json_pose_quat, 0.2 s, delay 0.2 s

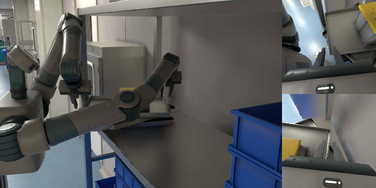R 741 217 110, 9 64 -76, 99 -15 -1, 32. L 299 73 110, 9 65 -76, 99 -15 -1, 32. Camera 359 -1184 479, 17 95 -25, 98 -17 0
{"right": {"position": [0.741, 0.217, 0.110], "rotation": [0.228, -0.711, -0.611, -0.261], "gripper": 0.032}, "left": {"position": [0.299, 0.073, 0.110], "rotation": [0.231, -0.711, -0.610, -0.262], "gripper": 0.032}}

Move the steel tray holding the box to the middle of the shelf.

{"right": {"position": [0.741, 0.221, 0.101], "rotation": [0.228, -0.711, -0.612, -0.261]}, "left": {"position": [0.300, 0.076, 0.102]}}
